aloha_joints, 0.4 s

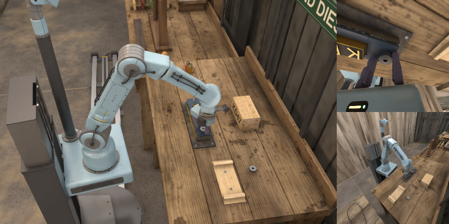R joints 21 21 7 106 -20 62 125, 506 -122 69, 0 0 -100, 44 -90 0, 36. Torso joints 398. Base. Camera 82 -1012 1084, 21 70 -68, 96 -28 0
[0.361, 0.367, 0.122, 1.851, -0.350, 1.085, 2.186, 0.50, 0.398, 0.000, 0.000, 0.000]

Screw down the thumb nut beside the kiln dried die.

[0.476, 0.395, 0.299, 1.824, -0.441, 1.103, 1.523, 0.50, 0.398, 0.000, 0.000, 0.000]
